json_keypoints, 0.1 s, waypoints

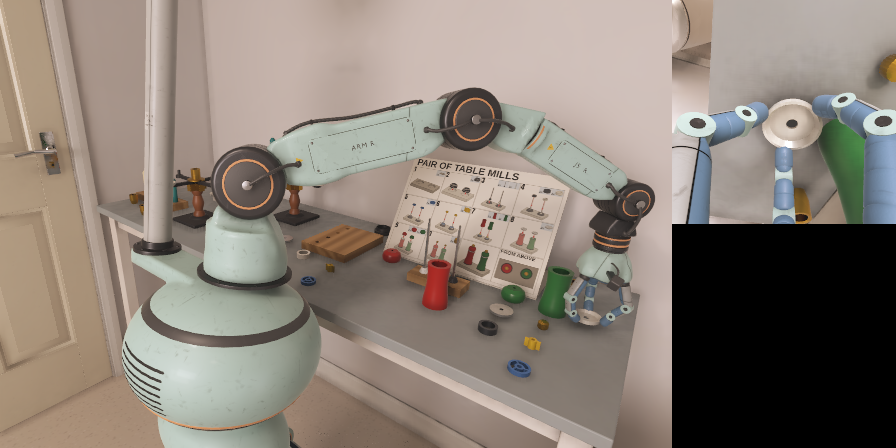R 438 -500 30, 0 -1 -100, 22 97 -1, 47, tips 0 -24 146, 31 18 146, -30 17 146. Base. Camera -473 -534 475, 74 58 -33, 62 -78 3
{"arm": {"points": [437.9, -499.0, 149.8, 430.8, -532.3, 30.0, 445.7, -467.2, 29.6], "thumb": [0.0, -23.9, 146.0], "index": [31.2, 17.6, 145.9], "middle": [-29.9, 17.0, 146.2]}, "base": [0.0, 0.0, 0.000]}

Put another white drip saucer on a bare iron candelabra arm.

{"arm": {"points": [437.8, -494.5, 237.6, 432.2, -520.5, 117.8, 443.8, -469.9, 117.5], "thumb": [0.0, -16.9, 143.3], "index": [19.5, 12.5, 142.9], "middle": [-17.2, 10.4, 142.3]}, "base": [0.1, -0.4, 0.000]}
